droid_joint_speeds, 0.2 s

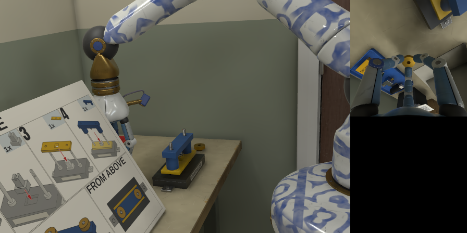R joints 32 47 44 87 -36 60 -91, 583 -34 71, 0 0 -100, -36 93 0, 24, tips 0 -20 146, 17 10 146, -18 10 146. Torso joints 504. Base. Camera 153 714 408, 33 -90 -29, -94 -33 -7

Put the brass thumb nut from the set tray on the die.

[0.31, -0.23, 0.26, 0.28, 0.01, 0.09, -0.72, 0.93, 0.000, 0.000, 0.000, 0.000, 0.000, 0.000, 0.000, 0.000, 0.000, 0.000, 0.000, 0.000, 0.00]
